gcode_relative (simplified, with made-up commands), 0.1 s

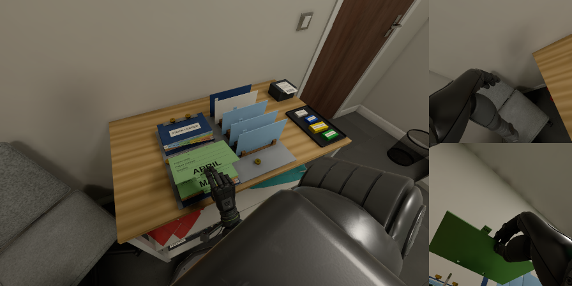R 305 -221 139, 97 -24 7, -6 2 100, 0, tips 15 42 124, 24 55 126, 6 55 126, -10 43 55, -22 42 51. L 524 174 441, 0 0 -100, -100 0 0, 96, tips 15 12 123, 21 -106 124, 4 -106 125, -13 -107 122, -28 -104 102. Base. Head -38 50. Camera 52 -47 662, 50 -40 -77, -62 -79 0

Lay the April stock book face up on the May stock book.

T1 G91 G1 X-0.6 Y0.0 Z-3.1 A0.1 B-0.7 C0.0 S0.0
